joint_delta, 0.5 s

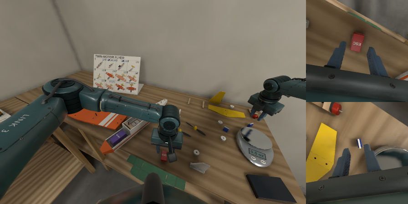R joints 104 63 -121 67 88 -72 -103, 515 -558 87, 8 -24 -97, -95 -32 0, 29. L joints 90 6 -103 103 87 -77 87, 340 -51 52, 0 0 -100, 19 98 0, 45. Torso joints 374. Base. Head 0 38. Camera 115 0 495, 79 0 -61, 0 -100 0

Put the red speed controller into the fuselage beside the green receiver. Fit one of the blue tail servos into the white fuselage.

R463495502484499534500500 B500500500
